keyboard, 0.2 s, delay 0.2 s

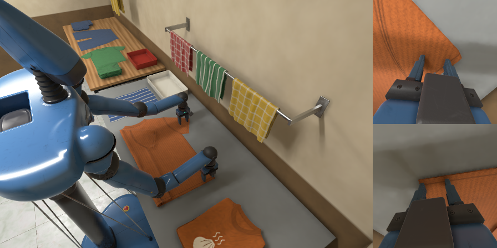R 116 1113 696, 0 100 0, -87 1 -50, 50. L -34 1113 1174, 0 100 0, 87 0 50, 50. Base. Camera 1133, -1 70 72, 100 1 0

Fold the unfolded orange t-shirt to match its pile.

R> a1 f3 L> f3
